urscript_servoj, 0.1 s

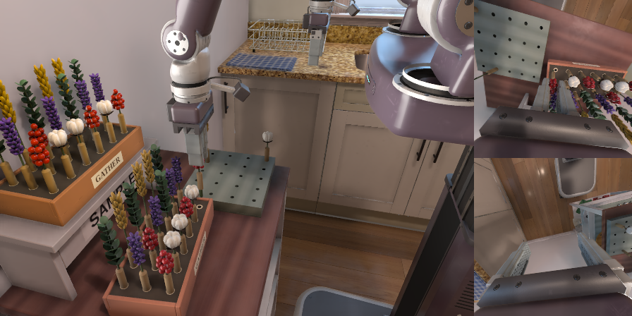R joints 27 2 37 123 0 18 -27, 285 -300 248, 0 0 -100, 0 100 0, 94. L joints 3 31 34 91 0 25 4, 443 208 172, -1 0 -100, -12 99 0, 18. Torso joints 914. Base. Camera 196 694 511, 27 -80 -54, -95 -32 -1
servoj([0.4626, 0.0342, 0.6423, 2.1463, 0.0034, 0.3196, -0.4659]) # right
rq_move(0) # right
servoj([0.0504, 0.5451, 0.5882, 1.5816, 0.0029, 0.4382, 0.0722]) # left
rq_move(206) # left
set_torso([0.914])
set_base([0.000, 0.000, 0.0000])

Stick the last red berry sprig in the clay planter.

servoj([0.4631, 0.0343, 0.6424, 2.1464, 0.0019, 0.3195, -0.4650]) # right
servoj([0.0774, 0.5746, 0.5873, 1.5581, 0.0034, 0.4340, 0.0970]) # left
rq_move(211) # left
set_base([0.000, 0.000, 0.0001])
